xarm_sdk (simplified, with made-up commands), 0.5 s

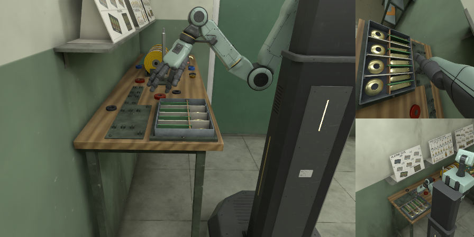R 93 472 119, 35 2 -94, -69 68 -24, 9, tips 69 124 89, 27 122 150, 6 183 122, -23 173 117. Base. Camera -880 478 407, 90 -1 -43, 0 -100 2
arm.set_servo_cartesian([92.7, 472.0, 118.7, -165.4, 14.7, -131.1])
arm.set_gripper_position(67)
arm.move_thumb(69.0, 124.3, 88.8)
arm.move_index(27.2, 121.7, 150.2)
arm.move_middle(5.7, 183.1, 122.0)
arm.move_ring(-22.7, 173.1, 117.0)
base.move(0.0, 0.0, 0.0)

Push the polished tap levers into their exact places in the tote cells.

arm.set_servo_cartesian([95.2, 466.7, 104.5, -172.6, 10.6, -140.6])
arm.set_gripper_position(72)
arm.move_thumb(68.9, 124.5, 88.4)
arm.move_index(27.1, 122.7, 148.9)
arm.move_middle(5.6, 183.3, 121.8)
arm.move_ring(-22.8, 173.3, 116.8)
